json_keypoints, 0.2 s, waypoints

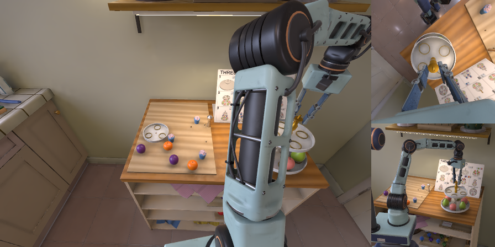R 376 -365 252, 0 0 -100, 54 84 0, 32. Base. Camera 3 122 621, 73 -11 -67, -15 -99 0
{"arm": {"points": [376.0, -365.6, 372.3, 362.1, -387.5, 252.2, 390.6, -343.5, 252.3]}, "base": [0.0, 0.0, 0.000]}

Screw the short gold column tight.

{"arm": {"points": [375.2, -366.5, 371.0, 358.3, -391.4, 250.8, 392.3, -340.0, 251.2]}}
